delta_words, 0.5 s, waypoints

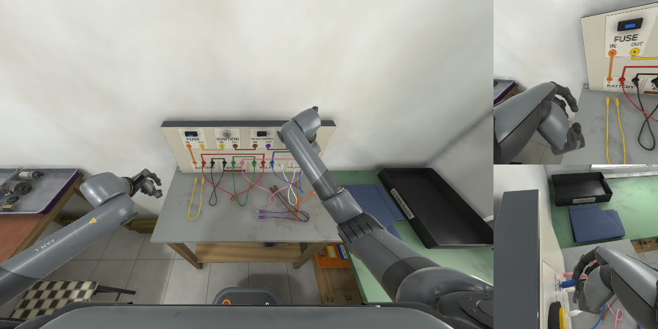R 246 509 530, -19 80 57, 75 49 -45, 0, tips 13 42 105, 25 56 110, 6 45 64, -14 43 57. L -329 530 344, 36 92 13, 57 -11 -82, 10, tips 17 -28 108, 26 -65 109, 6 -44 75, -13 -40 67. Base. Head 0 49. Camera 699, 0 75 66, 100 0 0

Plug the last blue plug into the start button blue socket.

R left 3 up 1 away 15 tipaway 0t505506497i499488494m500500501r500500500 L down 2 away 3 tipaway 0 open 1t500500500i500500500m500500499r500500500 B500500500 E501500
